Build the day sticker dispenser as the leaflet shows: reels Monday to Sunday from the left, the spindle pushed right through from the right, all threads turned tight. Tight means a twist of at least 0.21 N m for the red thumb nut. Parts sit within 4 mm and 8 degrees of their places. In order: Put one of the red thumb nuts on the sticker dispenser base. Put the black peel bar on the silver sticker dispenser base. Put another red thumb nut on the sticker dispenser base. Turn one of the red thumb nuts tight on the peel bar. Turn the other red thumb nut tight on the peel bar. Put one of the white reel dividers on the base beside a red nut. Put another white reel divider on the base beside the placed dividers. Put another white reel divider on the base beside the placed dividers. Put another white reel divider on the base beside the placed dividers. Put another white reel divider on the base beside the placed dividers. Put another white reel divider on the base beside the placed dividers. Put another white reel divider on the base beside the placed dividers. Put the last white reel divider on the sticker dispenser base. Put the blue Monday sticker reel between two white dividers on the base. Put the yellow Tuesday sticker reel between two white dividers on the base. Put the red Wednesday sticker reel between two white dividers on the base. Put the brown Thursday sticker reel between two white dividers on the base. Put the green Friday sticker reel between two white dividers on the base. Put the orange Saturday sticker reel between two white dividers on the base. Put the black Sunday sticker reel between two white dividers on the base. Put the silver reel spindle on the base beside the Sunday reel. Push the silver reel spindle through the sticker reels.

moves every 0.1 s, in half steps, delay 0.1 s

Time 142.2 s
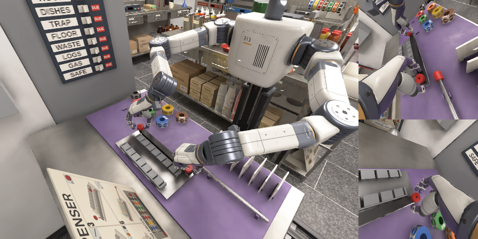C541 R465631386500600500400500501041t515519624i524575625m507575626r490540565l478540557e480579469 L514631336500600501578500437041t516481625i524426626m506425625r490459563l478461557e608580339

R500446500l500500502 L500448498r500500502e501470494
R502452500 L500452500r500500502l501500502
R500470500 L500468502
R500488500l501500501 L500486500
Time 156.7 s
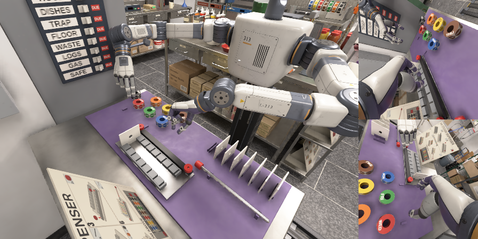C541 R453605415500600500521500402072t515503624i523590625m507590626r490540566l479539560e476569513 L509615366466590472571505430004t515467624i516439626m506456574r490460566l479461559e618569334

L619504486497502494500e611488482
L618504489e610490490
L618506489499502496500
L614506487499502496500
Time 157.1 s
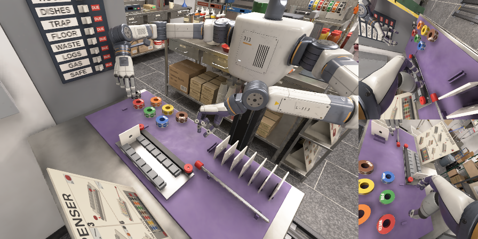C541 R453605415500600500521500402072t515503624i523590625m507590626r490540566l479539560e476569513 L533616363468590471571503429004t515467624i516439626m506456574r490460566l479461559e641567332

L594524489
L568542492499500496500
L536554495
L512552498
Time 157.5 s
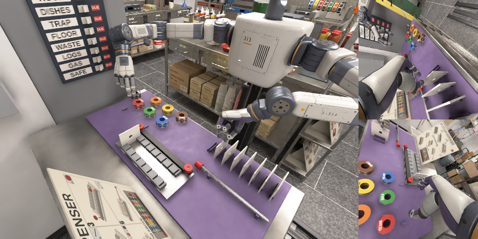C541 R453605415500600500521500402072t515503624i523590625m507590626r490540566l479539560e476569513 L548622362469591471571501429004t515467624i516439626m506456574r490460566l479461559e655569334

L502536500
hold
hold
hold
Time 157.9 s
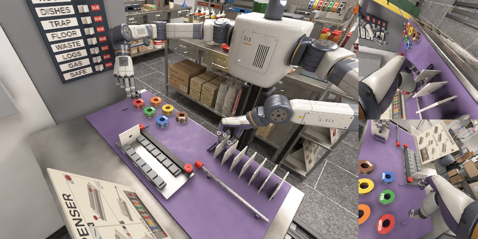C541 R453605415500600500521500402072t515503624i523590625m507590626r490540566l479539560e476569513 L548627362470591471570501429004t515467624i516439626m506456574r490460566l479461559e655571334

hold
Lt500496500i500505500
hold
Lt499496500i500506500
Lt500496500i501506500
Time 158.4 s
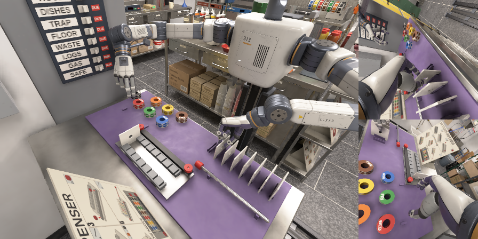C541 R453605415500600500521500402072t515503624i523590625m507590626r490540566l479539560e476569513 L548627362470591471571501429000t515464624i516443626m506456574r490460566l479461559e655571334

Lt500496500i501506499
Lt500496500i501505499
Lt501497499i501505498
Lt501492497i501509497m500500497r500500498l500500498
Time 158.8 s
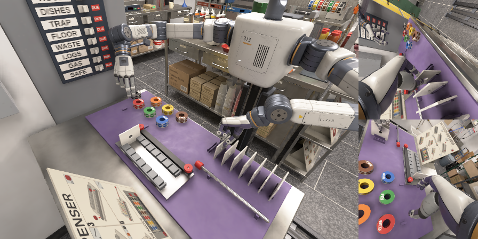C541 R453605415500600500521500402072t515503624i523590625m507590626r490540566l479539560e476569513 L548627362470591471570501429000t515462625i517446626m506456574r490460566l479461559e655571334

Lt501490496i502511496r500500497
Lm500500497l501500497
L492484499500502502500i502511496m500500497r500500497
L480456500503500504500m500500497r500500497l501499498
L453446498508500509500m500500497l500500498e470484493
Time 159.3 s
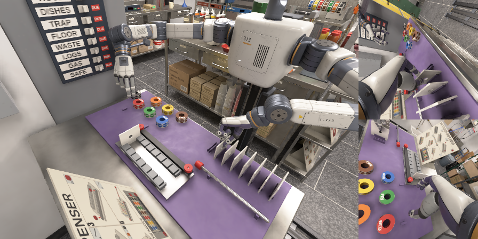C541 R453605415500600500521500402072t515503624i523590625m507590626r490540566l479539560e476569513 L547625361469590471570501429000t515461624i517447626m506456570r490460562l479460556e654570334

L420460496515498514500t501490497m500500497r500500497l500500498e446498492
L393480495520498519500e426514493
L381490495522498520500m500500497r500499497l500499498e416528497
L381494493522498520500e415532501
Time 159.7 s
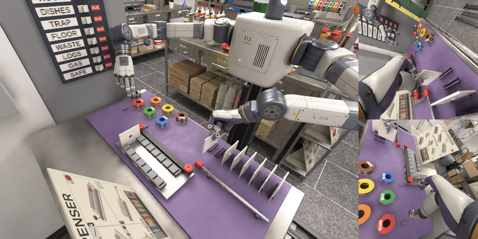C541 R453605415500600500521500402072t515503624i523590625m507590626r490540566l479539560e476568513 L530618361460590480570516430000t515461624i517447626m506456567r490460559l479460554e641571333

L383494495520498521500m500500497r500499498l500499498e416540507
L383494495520498523500e415546514
L381494495520498523500
L381494495520498523500m500499499r499499499l500499499
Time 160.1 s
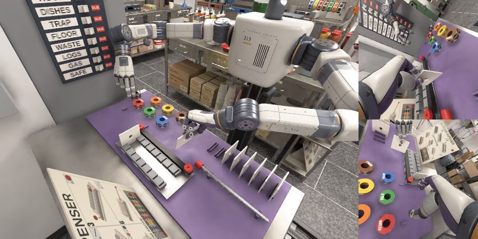C541 R453605415499600500521500402072t515503624i523590625m507590626r490540566l479539560e476569513 L506616361448585493567535435000t515461624i517447626m506456564r490459557l479459552e624580335

L381494495520498523500
L381496495520498523500
L383498495520498523500
L400508496518498519500
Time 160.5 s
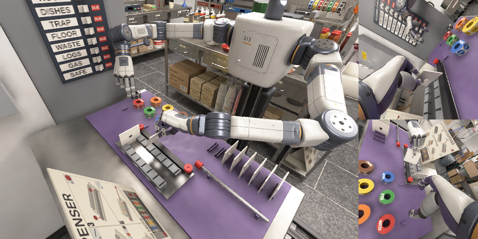C541 R453605415500600500521500402072t515503624i523590625m507590626r490540566l479539560e476569513 L482614360437577504561553442000t515461624i517447626m506455563r490458556l478458551e605594345

L431526498513498514500
L463532499
L486522499503498504500
L494508499
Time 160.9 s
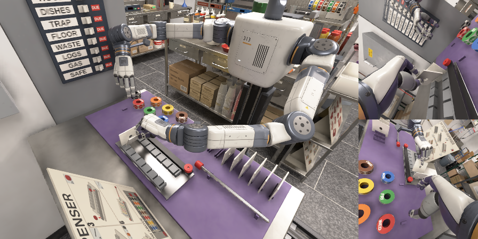C541 R453605415500600500521500402072t515503624i523590625m507590626r490540566l479539560e476569513 L469619360431572509557562447000t515461624i517447626m506455563r490458556l478458551e595600354

hold
hold
hold
hold
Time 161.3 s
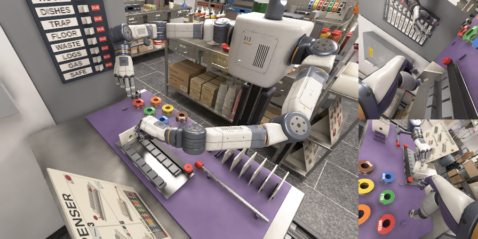C541 R453605415500600500521500402072t515503624i523590625m507590626r490540566l479539560e476569513 L469619360430571509557563447000t515461624i517447626m506455563r490458556l478458551e594600354

hold
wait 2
L502508498498500498500
L504516497497500496500e501494496
L504516497
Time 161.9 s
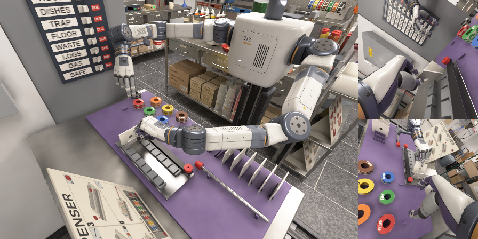C541 R453605415500600500521500402072t515503624i523590625m507590626r490540566l479539560e476569513 L469621360431572509558562447000t515461624i517447626m506455563r490458556l478458551e595600354

L502508498
L502506500
L500506500
L502504498
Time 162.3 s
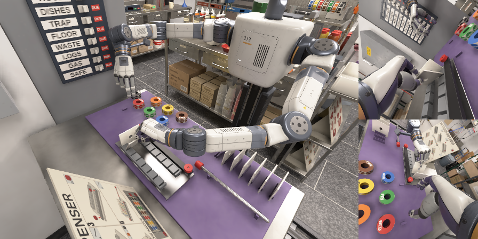C541 R453605415500600500521500402072t515503624i523590625m507590626r490540566l479539560e476569513 L469622359432572508558561447000t515461624i517447626m506455563r490458556l478458551e595600354

L502504498
L504504497
L504504497
L502502498t502490496r500499499
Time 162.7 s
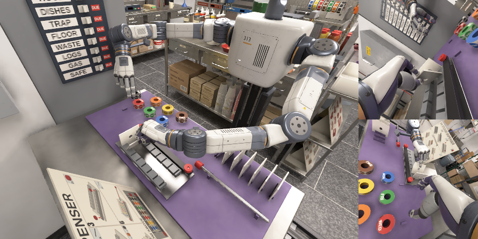C541 R453605415500600500521500402072t515503624i523590625m507590626r490540566l479539560e476569513 L470623359432572508558561447000t515461624i517447626m506455563r490458556l478458551e595601354

L498500500498500498500
L493496507490500490500
L488492512480500481500
L485492517475500476500
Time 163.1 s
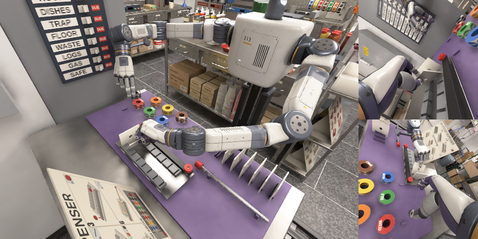C541 R453605415500600500521500402072t515503624i523590625m507590626r490540566l479539560e476569513 L469623360436577504562554443000t515461624i517447626m506455563r490457556l478458551e593596353

L485494517475500474500
L485496517475500474500
L484498515475500476500
L489500508483500485500e475458507
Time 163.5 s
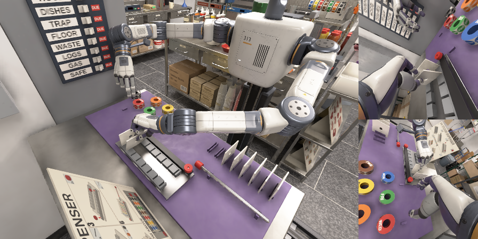C541 R453605415500600500521500402072t515503624i523590625m507590626r490540566l479539560e476569513 L466622362450586490569532435000t515461624i517447626m506455563r490457556l478458551e587583352

Le490478502
hold
hold
hold
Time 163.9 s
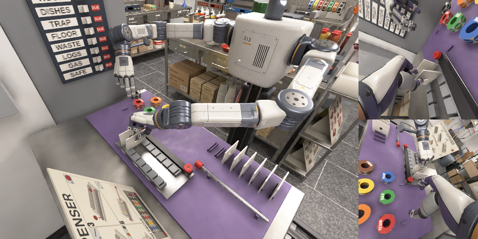C541 R453605415500600500521500402072t515503624i523590625m507590626r490540566l479539560e476569513 L466622363452587487570528434000t515461624i517447626m506455563r490457556l478458551e585580353

hold
L493504507490500490500
L486508513480500479500
L484510515478500478500
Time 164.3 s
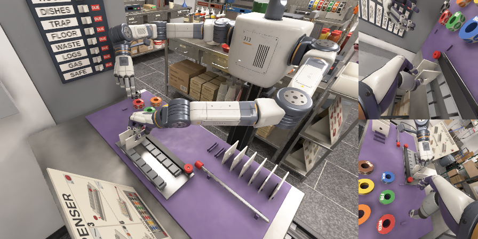C541 R453605415499600500521500402072t515503624i523590625m507590626r490540566l479539560e476569513 L465623364458589482571520433000t515461624i517447626m506455563r490457556l478458551e582577355

L488512510483500483500
L493508505490500490500
L498504502495500497500
hold
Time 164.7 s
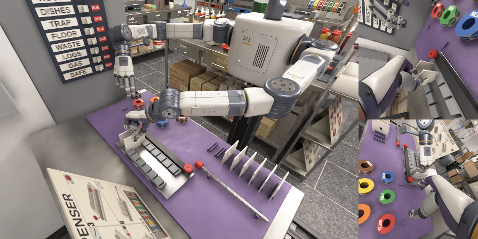C541 R453605416500600500521500402072t515503624i523590625m507590626r490540566l479539560e476569513 L464624365465590474573508432000t515461624i517447626m506455563r490457556l478458551e577574359

hold
hold
hold
Lt501495499i500505499
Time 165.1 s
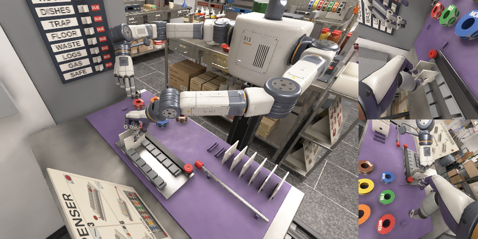C541 R453605415500600500521500402072t515503624i523590625m507590626r490540566l479539560e476569513 L464625365465590474573508432000t515461624i517447626m506455563r490457556l478458551e577574358

Lt501500500i500501500
Lt500502500i500498500
L500502498t500504500i500496500
Lt500505499i499488500m500501503r500501502l500501501
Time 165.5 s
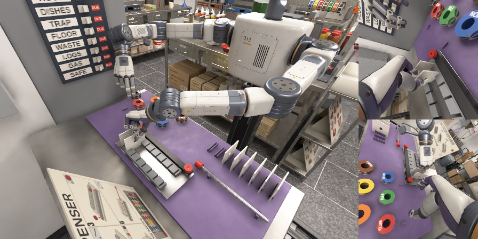C541 R453605415500600500521500402072t515503624i523590625m507590626r490540566l479539560e476569513 L464624365465590474573508432000t515464624i517447626m506455563r490457556l478458551e577574358

Lt500506500i498486500m500501507r501503503l501502505
Lt500503500i499491499m500502507r500502506l500501503
Lt500500501i500499499m500500506r500501504l501501506
L504482499i500503499m500500505r500500503l500501504
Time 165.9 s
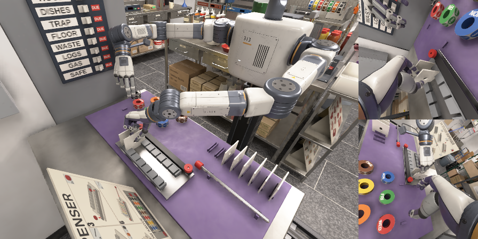C541 R453605415500600500521500402072t515503624i523590625m507590626r490540566l479539560e476569513 L464625365465590474573508432007t515469624i515436626m506457570r490460561l478460555e577574358

L510452500i500503500m500500502r500500502
L534438496m500500502r500500502l500501502e534454461
L574454493500500498500m500500501r500500502
L607478486499500496500r500500502l501500501
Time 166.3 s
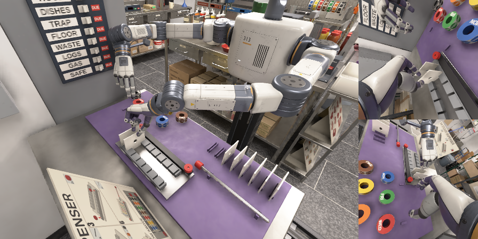C541 R453605416500600500521500402072t515503624i523590625m507590626r490540566l479539560e476569513 L470615364465590473573508432005t515467625i516439626m507457573r490460563l478461559e584567351

L619496486499502496500r500500502
L619500486497502496500r500500502e607476438
L621504486m500500501e608480448
L619502486499502496500e604480459
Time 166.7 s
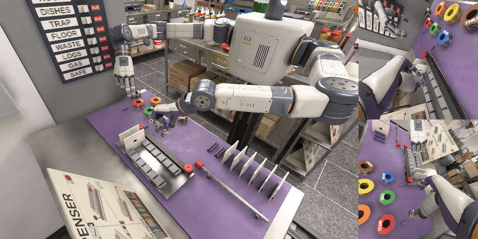C541 R453605415500600500521500402072t515503624i523590625m507590626r490540566l479539560e476569513 L494615361466590472572506431005t515467625i516439626m507457574r490460566l479461559e605562338

L622504488499502496500
L619504486499502496500
L621504486499502496500
L621504486499502494500
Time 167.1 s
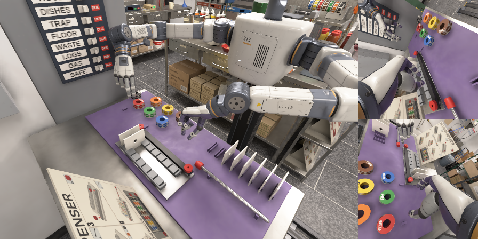C541 R453605415500600500521500402072t515503624i523590625m507590626r490540566l479539560e476569513 L518615359467590472572504430005t515467625i516439626m507457574r490460566l479461559e627560333

L621502486
L619502486499502496500e616498503
L619504486499502496500e616498513
L606514489497502496500
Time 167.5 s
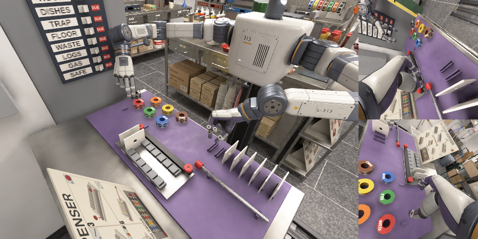C541 R453605415500600500521500402072t515503624i523590625m507590626r490540566l479539560e476568513 L542615356469590471571502429005t515467625i516439626m507457574r490460566l479461559e651560333

L584536491
L552550495
L524558498
L506544499500500498500
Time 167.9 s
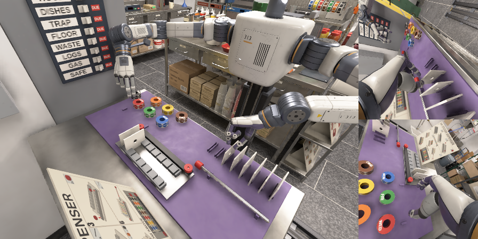C541 R453605415500600500521500402072t515503624i523590625m507590626r490540566l479539560e476568513 L554624355470591470571500429005t515467625i516439626m507457574r490460566l479461559e663563336

L500524500
hold
L500500500
hold
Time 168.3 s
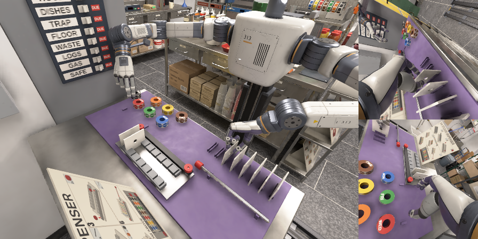C541 R453605415500600500521500402072t515503624i523590625m507590626r490540566l479539560e476568513 L554627355470591470571500429005t515467625i516439626m507457574r490460566l479461559e662564336

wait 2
Lt500494500i501506500
L498500500
Lt500494500i501506500
Lt500494500i501506500
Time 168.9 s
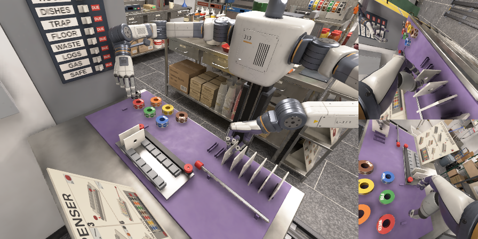C541 R453605415500600500521500402072t515503624i523590625m507590626r490540566l479539560e476568513 L554627355470591470571500429000t515463625i516444626m507457574r490460566l479461559e662564335

Lt500495500i500505500
Lt500496498i500505498m500500499
Lt501492496i501509496m500500497r500500497l500500498
Lt502489495i502510495
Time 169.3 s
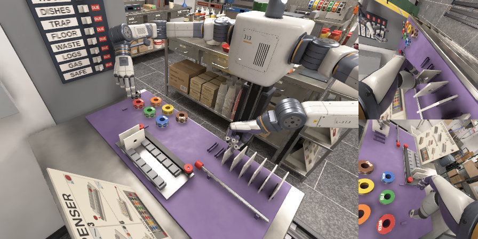C541 R453605415500600500521500402072t515503624i523590625m507590626r490540566l479539560e476568513 L554627355470591470571500429000t515462625i516447626m507457574r490460566l479461559e662564335

L494486501502500500500i501507496m500500497r500500497l501500497
L482456499505500503500t501487496i501506497m500500497r500500497l501499497
L453444498508500509500t501489497i501508497m500500497r500500497
L416458497515500514500
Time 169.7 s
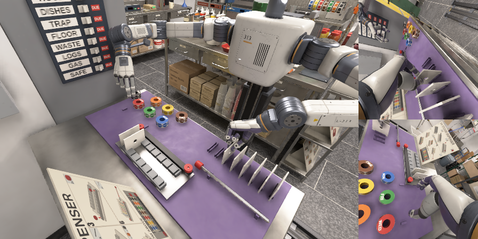C541 R453605415500600500521500402072t515503624i523590625m507590626r490540566l479539560e476568513 L552622355469591472571502429000t515460624i516446625m507457570r490460562l479460556e660563335

L390480498519498517500t501492497i502511496m500500497r500500497l500500498
L379492496522498520500
L381494495520498523500e413528493
L383494495520498523500i502510496m500500497r500499498l500499498
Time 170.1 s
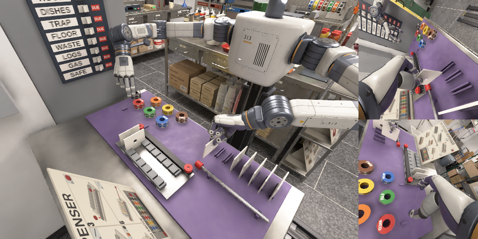C541 R453605415500600500521500402072t515503624i523590625m507590626r490540566l479539560e476568513 L530617355459590484570519431000t515460624i516446625m507456567r490460559l479460554e643567332

L384492497520498523500
L382494497520498523500
L381494495520498521500t502491497i501509497m500499498r499499499l500499499
L381496495520498521500
